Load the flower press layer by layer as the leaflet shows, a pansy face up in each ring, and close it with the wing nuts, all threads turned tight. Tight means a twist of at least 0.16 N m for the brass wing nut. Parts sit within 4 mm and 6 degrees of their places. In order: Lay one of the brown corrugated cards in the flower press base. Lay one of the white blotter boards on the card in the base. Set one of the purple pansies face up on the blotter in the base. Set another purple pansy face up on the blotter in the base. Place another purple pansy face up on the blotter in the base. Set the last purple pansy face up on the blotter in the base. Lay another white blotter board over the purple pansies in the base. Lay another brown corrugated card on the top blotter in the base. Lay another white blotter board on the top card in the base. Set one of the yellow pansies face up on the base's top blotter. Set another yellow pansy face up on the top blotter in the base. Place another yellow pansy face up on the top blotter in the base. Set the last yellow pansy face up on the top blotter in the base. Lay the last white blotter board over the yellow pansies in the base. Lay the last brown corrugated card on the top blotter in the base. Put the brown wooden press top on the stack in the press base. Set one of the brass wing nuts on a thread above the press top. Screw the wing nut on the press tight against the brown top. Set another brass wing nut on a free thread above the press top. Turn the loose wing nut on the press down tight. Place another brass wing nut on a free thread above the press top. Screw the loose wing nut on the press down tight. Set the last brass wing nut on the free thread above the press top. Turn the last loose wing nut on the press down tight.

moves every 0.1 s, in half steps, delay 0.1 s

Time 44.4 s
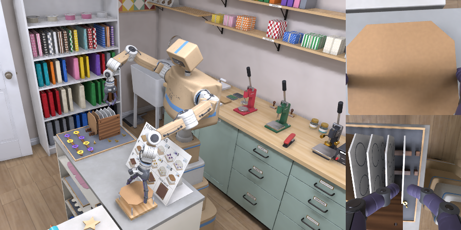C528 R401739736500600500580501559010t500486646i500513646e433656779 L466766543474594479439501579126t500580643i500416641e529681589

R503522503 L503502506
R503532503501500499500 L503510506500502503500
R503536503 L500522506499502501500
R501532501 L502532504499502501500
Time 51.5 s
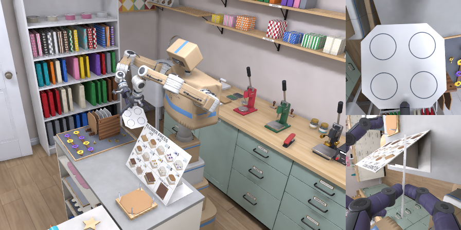C528 R443716684538557428473582551000t500493645i500507646e430668791 L452718668488597523412500452126t500592634i500409636e510648625

L499542510501502501500t500501500i500498498
L500530508
L502516504
L503506503i500498499
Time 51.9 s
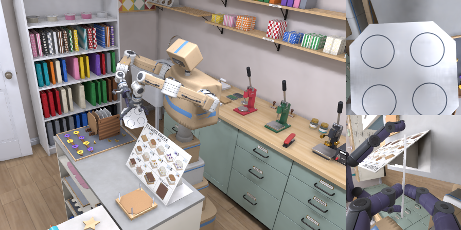C528 R443716684538557428473582551000t500493645i500507646e430668791 L450727670487596524412500453126t500592635i500409635e506654624

hold
L503498500
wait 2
Lt500494505i500506505
Lt500487509i500512509
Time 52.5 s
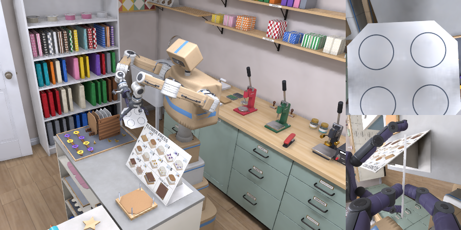C528 R443716684538557428473582551000t500493645i500507646e430668791 L450727670487596524412500453126t500592635i500409635e506654624

Lt500487509i500513509
Lt500487507i500514508
Lt500498500i500506502
Lt500497501i500509503
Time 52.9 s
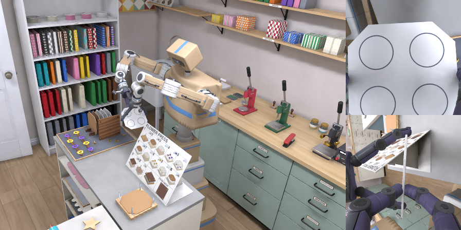C528 R443716684538557428473582551000t500493645i500507646e430668791 L450727670487596524412500453126t500581643i500417642e506654624

hold
Lt500495502i500507503
L504498498
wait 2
Rt500511494i500484492
Rt500504498i500494498
Rt500499500i500501500
Rt500497500i500503500
Rt500495500i500505500
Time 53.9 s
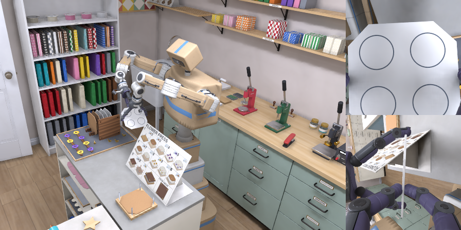C528 R443716684538557428473582551000t500492646i500507646e430668791 L450727670487596524412500453126t500582642i500418642e506654624

Rt500495500i500506500
hold
hold
Ri500501500
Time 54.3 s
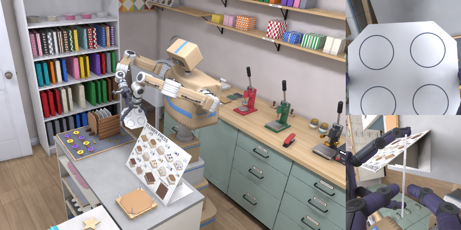C528 R443716684538557428473582551010t500486646i500513646e430668791 L450727670487596524412500453126t500582642i500418642e506654624

R501496501
R499492507
R492482520
R488474533504504498500 L503498497500500503500
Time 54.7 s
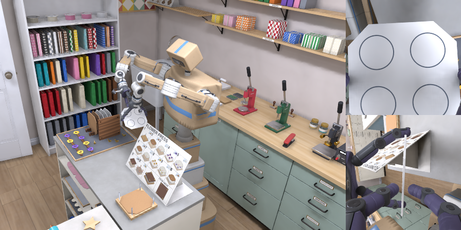C528 R442715685538557428473582551012t500486646i500514646e431668791 L450727670487596524412500453126t500582642i500418642e506654624

R483470550511514494500 L497496486499504507500
R479470560521524490500 L491494469495510514500
R479476568532540484500 L483492448489516523500
R480484573541554478500 L476492430485520530500
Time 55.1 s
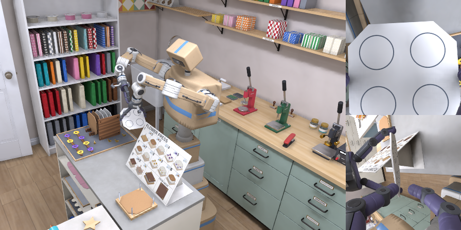C528 R437710696532563429485577562012t500486646i500514646e434665800 L448727666481596522410492458126t500582642i500418642e508654622

R482490574543564478500 L473490419484524534500
R482490577542572479500 L471488409481526537500
R482490577538576481500e529468525 L477484406478526540500
R482492577535576484500e527466518 L483482408474524539500e551498447
